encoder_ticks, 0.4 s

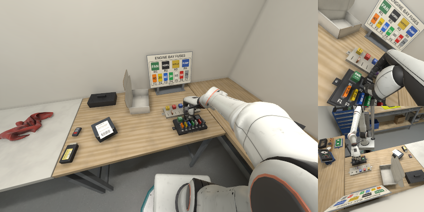R joints 12 -14 133 23 35 -59, 512 -16 89, 1 0 -100, 97 24 1, 10, tips 21 42 176, 22 84 178, 10 64 90, -14 60 80, -31 59 72. Torso joints 430. Base. Camera 23 159 641, 72 2 -69, 3 -100 0
2187,1892,3559,2315,2446,1379,10,21,42,176,22,84,178,10,64,90,-14,60,80,-31,59,72,430,0,0,2048

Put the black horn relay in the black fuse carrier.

2187,1903,3571,2344,2423,1358,0,26,86,158,31,43,157,10,64,89,-14,61,80,-30,59,73,430,0,0,2048
